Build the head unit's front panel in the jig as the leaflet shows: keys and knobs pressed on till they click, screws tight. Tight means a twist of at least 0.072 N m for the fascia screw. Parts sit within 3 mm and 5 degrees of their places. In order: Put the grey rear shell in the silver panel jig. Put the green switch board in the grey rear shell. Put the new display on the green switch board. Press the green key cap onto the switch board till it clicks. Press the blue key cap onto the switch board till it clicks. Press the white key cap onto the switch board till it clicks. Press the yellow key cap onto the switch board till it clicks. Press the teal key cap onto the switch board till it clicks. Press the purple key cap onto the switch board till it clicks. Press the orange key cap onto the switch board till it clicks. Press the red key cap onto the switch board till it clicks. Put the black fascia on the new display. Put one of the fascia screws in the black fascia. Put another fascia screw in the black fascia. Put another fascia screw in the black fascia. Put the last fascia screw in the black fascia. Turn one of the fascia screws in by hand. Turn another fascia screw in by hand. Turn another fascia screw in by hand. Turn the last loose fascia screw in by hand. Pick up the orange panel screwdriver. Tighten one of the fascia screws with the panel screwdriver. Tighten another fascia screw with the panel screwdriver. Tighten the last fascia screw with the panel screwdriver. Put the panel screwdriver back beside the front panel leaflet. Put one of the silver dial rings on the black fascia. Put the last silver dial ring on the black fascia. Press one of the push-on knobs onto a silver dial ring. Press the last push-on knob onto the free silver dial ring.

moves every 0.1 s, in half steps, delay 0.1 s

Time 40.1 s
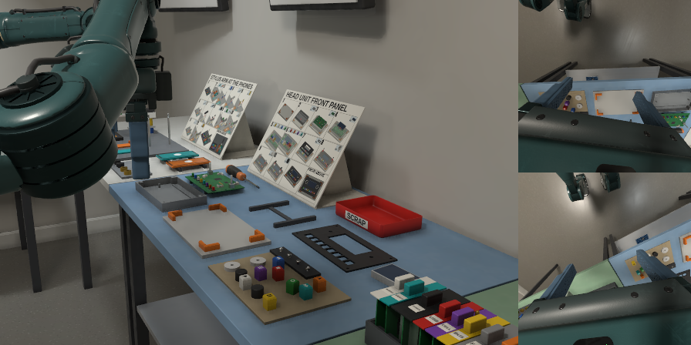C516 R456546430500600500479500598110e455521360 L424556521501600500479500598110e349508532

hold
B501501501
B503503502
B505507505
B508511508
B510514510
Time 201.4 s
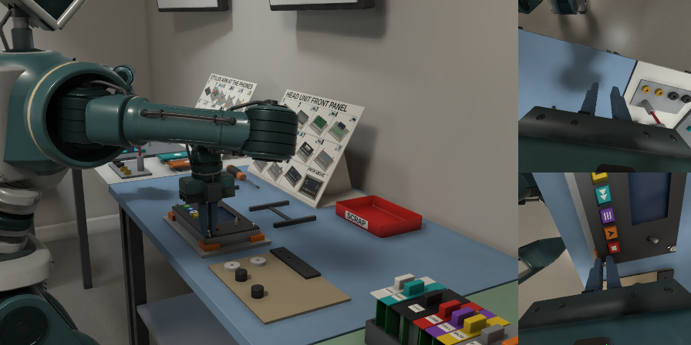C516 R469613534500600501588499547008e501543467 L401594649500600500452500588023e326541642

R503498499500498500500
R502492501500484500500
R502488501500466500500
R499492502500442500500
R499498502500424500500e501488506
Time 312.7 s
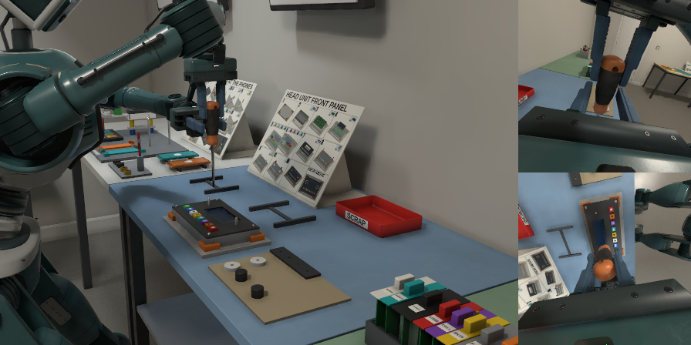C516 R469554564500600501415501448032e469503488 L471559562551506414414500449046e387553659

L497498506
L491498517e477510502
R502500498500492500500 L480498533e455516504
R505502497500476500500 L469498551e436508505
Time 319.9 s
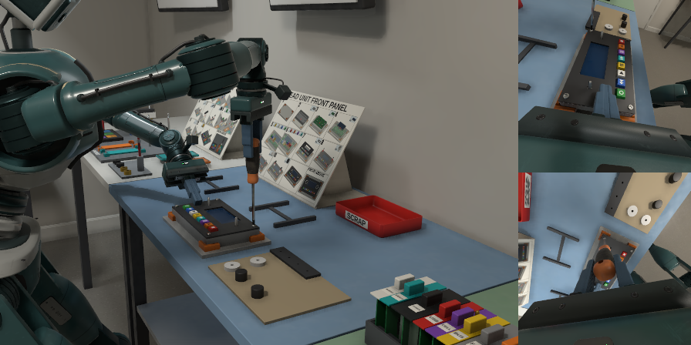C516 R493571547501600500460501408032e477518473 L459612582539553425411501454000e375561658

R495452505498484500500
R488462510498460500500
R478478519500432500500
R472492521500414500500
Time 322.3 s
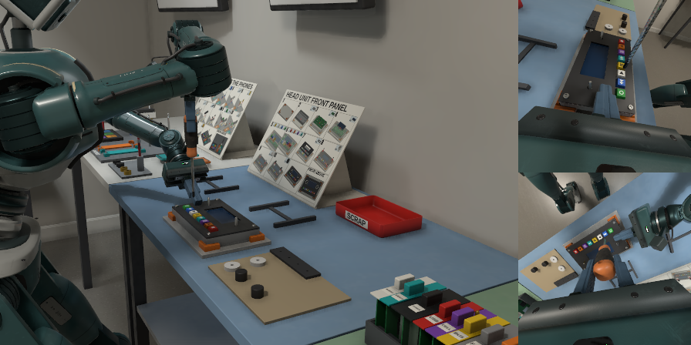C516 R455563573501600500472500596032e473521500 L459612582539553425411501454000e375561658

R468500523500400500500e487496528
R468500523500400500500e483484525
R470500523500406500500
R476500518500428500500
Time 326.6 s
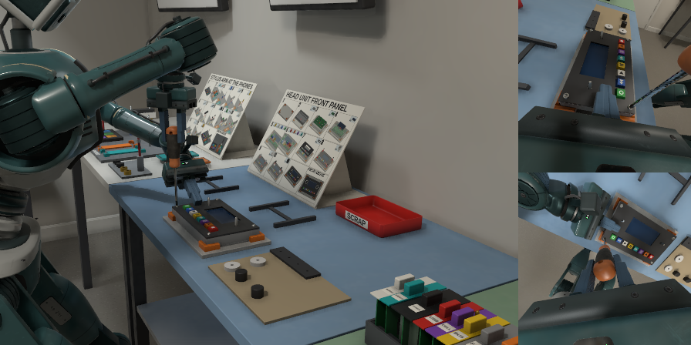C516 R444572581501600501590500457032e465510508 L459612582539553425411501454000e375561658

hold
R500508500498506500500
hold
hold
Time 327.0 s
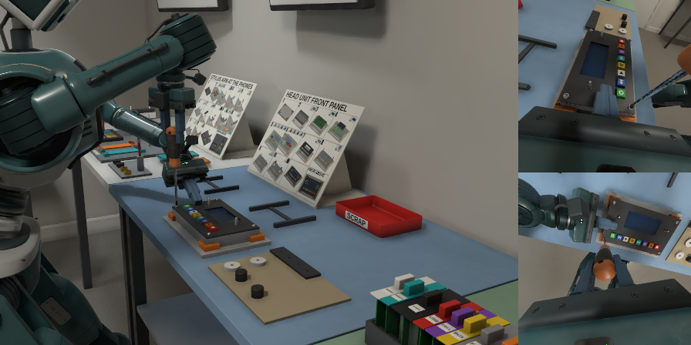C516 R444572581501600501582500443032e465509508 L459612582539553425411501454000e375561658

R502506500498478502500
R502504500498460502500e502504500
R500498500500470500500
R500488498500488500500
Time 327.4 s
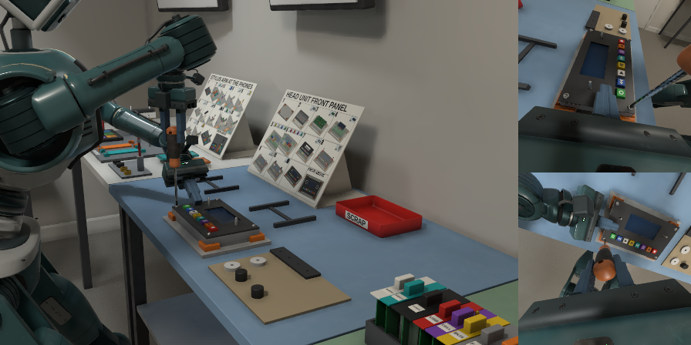C516 R444572581500600500589500455032e465510508 L459612582539553425411501454000e375561658

R504470499498494500500
R511454496498488500500
R527462486500464500500
R551474475500440500500
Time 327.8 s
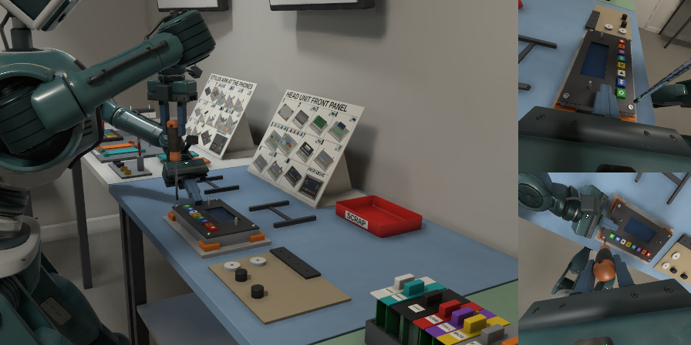C516 R445566580501600500593499463032e464507507 L459612582539553425411501454000e375561658

R569488466500422500500 L500510500
R573496466500412500500
R567500477500406500500
R557502498500404500500
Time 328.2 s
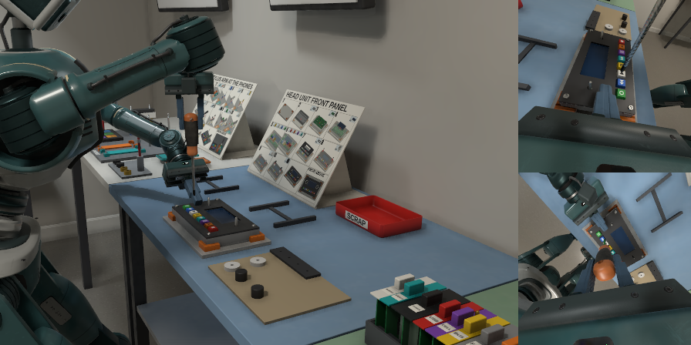C516 R458562574501600501599499517032e470511499 L459612582539553425411501454000e375561658

R539502533498406500500
R521500563498406500500
R510502581500406500500
R508502581502410500500
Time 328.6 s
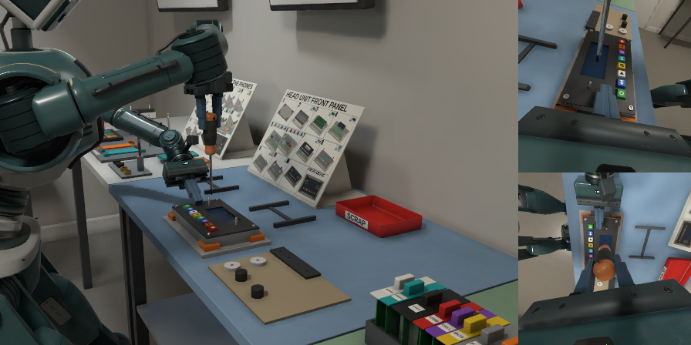C516 R467562579500600500565500576032e470516504 L459612581539553425411501454000e375561658

R507502564502428498500
R505500541500454498500
R502500521500476500500
R501500508
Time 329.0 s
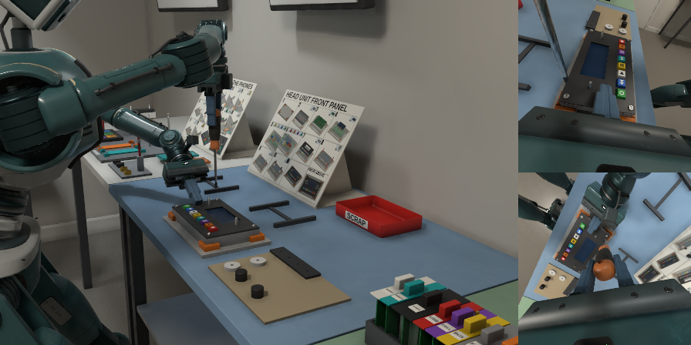C516 R468563592500600500518500598032e462519518 L459612582539553425411501454000e375561658

hold
hold
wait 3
R502508502500498498500
R500516502
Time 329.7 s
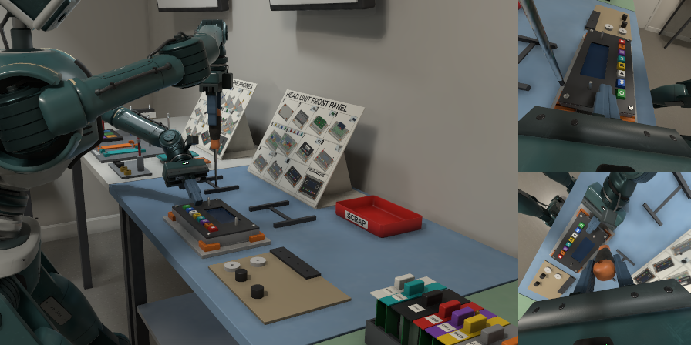C516 R468563593500600500514500599032e462519519 L459612582539553425411501454000e375561658

R500528502
R500536500
R502534500
R502526500
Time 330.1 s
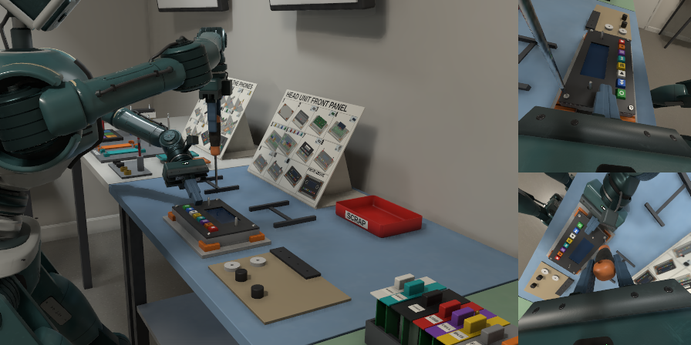C516 R468568594501600500514500599032e463522519 L459612582539553425411501454000e375561658

R500518500
R500510500500504500500
R502508502500524500500
R502508502500548500500 L498510502
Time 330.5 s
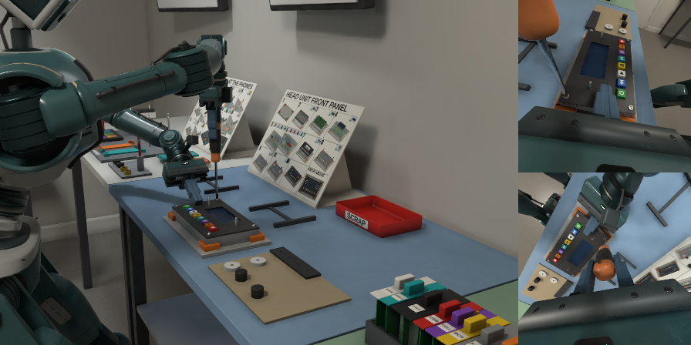C516 R468571594501600500515500599032e463523518 L459612582539553425411501454000e375561658

R502508502500572500500
R502508500502586500500
R502508500502594500500
R502508502500596500500
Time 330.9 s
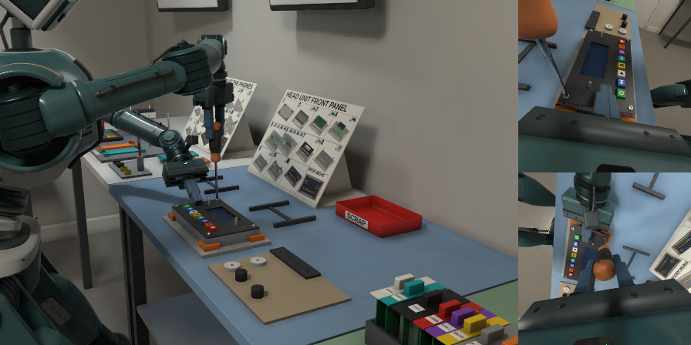C516 R468571594501600500559499581032e463523518 L459612582539553425411501454000e375561658

R500508502500596500500
R500508502500596500500
R502508500500596500500
R502508500500598500500
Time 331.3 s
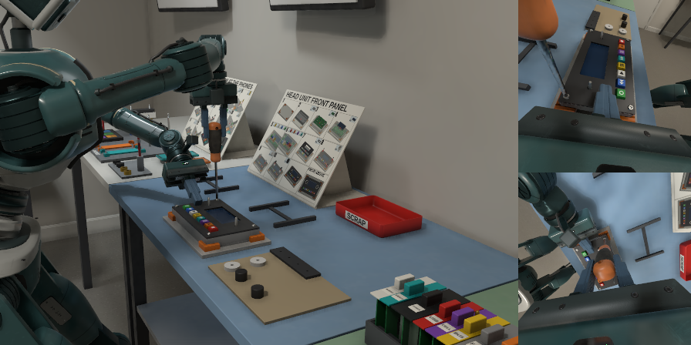C516 R468572594501600501597499524032e463521518 L459612582539553425411501454000e375561658

R500508500500598500500e496488499
R500508500500596500500
R500508502500596500500
R502506502500596502500
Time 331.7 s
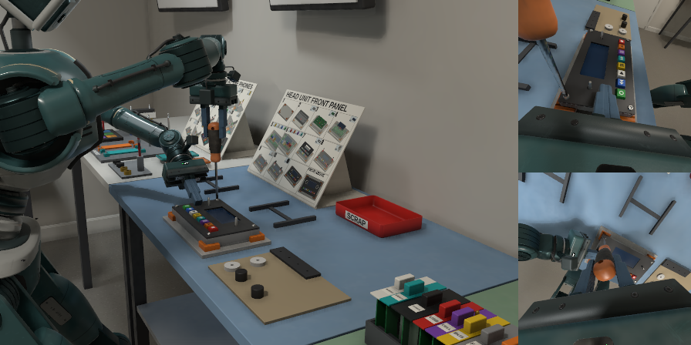C516 R468572594501600501589499454032e462519518 L459612582539553425411501454000e375561658

R502506502500598502500
R500506500502598500500
R498506500500596500500
R500506502500596502500
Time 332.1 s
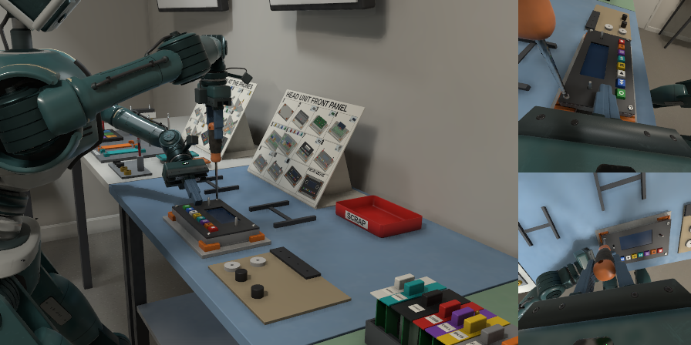C516 R468572594501600500538500407032e462517518 L459612582539553425411501454000e375561658

R500506502500596502500
R500506502502594500500
R500506502502580500500
R502506502500562502500
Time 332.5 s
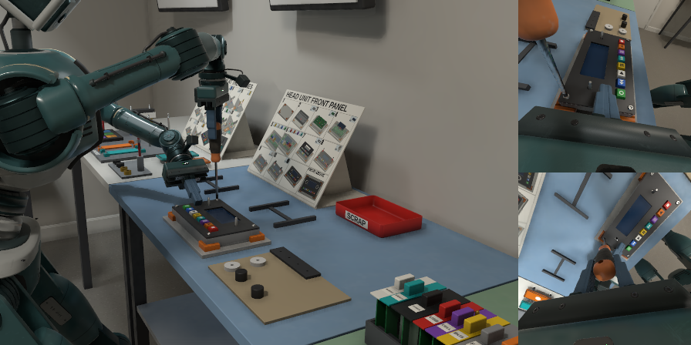C516 R468572594501600500469501405032e461515518 L459612582539553425411501454000e375561658

R502506502500536502500
R500506502
hold
hold
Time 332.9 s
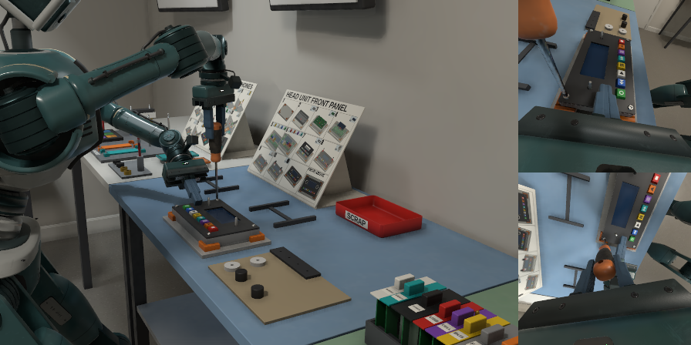C516 R468572594501600500443500418032e460514519 L459612582539553425411501454000e375561658

R500504502500478500500
R500502502500460500500
R500496502500468500500
R500486500
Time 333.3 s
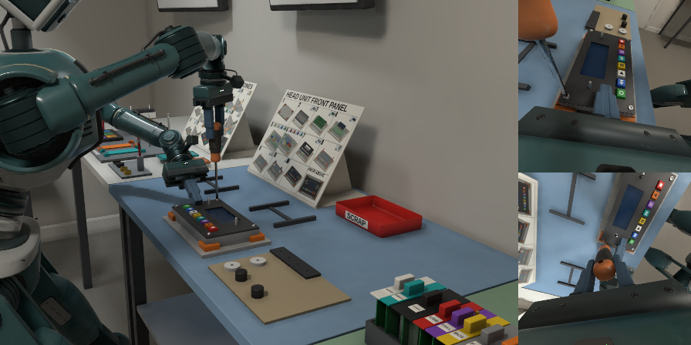C516 R468572594501600500455500410032e460515519 L459612582539553425411501454000e375561658

R500466498502492502500
R501454494500486502500
R502462480500460500500
R502478468500432500500
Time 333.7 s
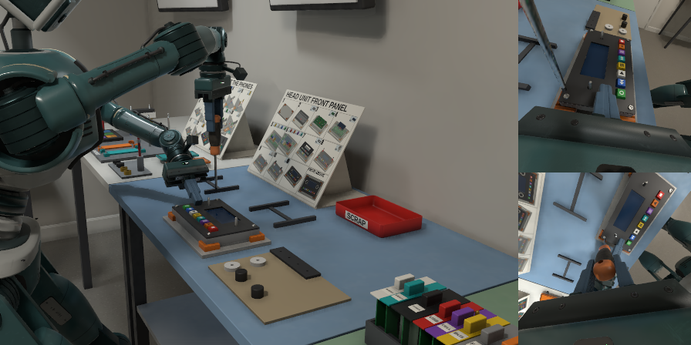C516 R468566593501600500465500406032e460513518 L459612582539553425411501454000e375561658

R501490458500414500500
R500498453498404500500
R501500451498402500500
R501500451498402502500
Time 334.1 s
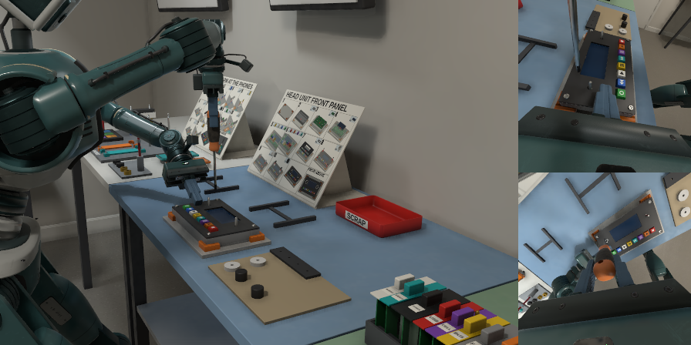C516 R468563585501600500524500403032e465511509 L459612582539553425411501454000e375561658

R501502451500400502500
R501502451500400500500
R501502451498402500500
R502500454498402500500
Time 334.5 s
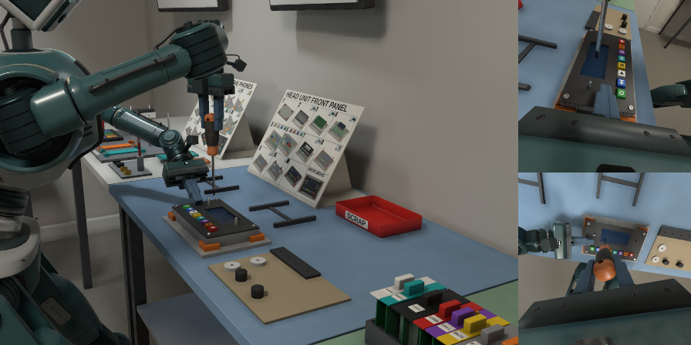C516 R468563574501600501583500445032e471513498 L459612582539553425411501454000e375561658

R502500454498400502500
R501500451500400502500
R501500451500402502500
R501500451498402500500e510508453
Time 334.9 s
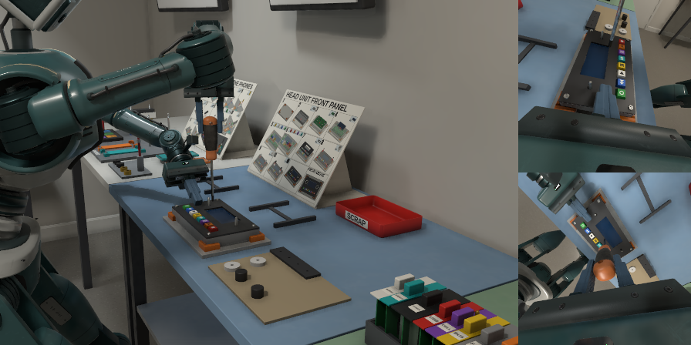C516 R468563564501600501599499515032e475517488 L459612582539553425411501454000e375561658

R500500453498400500500
R501500451498400502500
R501502451498400502500
R502502452500402502500
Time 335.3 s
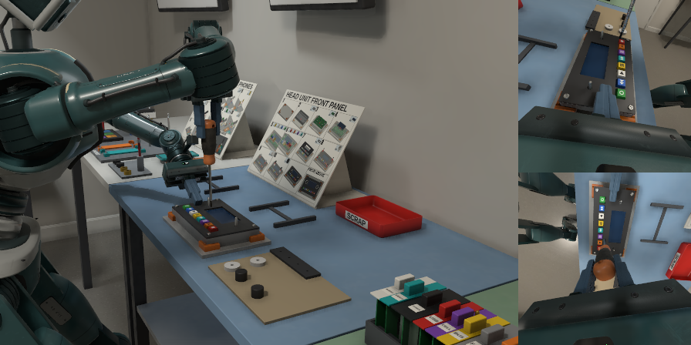C516 R468563553501600500562500578032e477519479 L459612582539553425411501454000e375561658

R501500451500400502500
R500500453500400500500e499500451
R500500453500400500500e494488452
R500500453498406502500
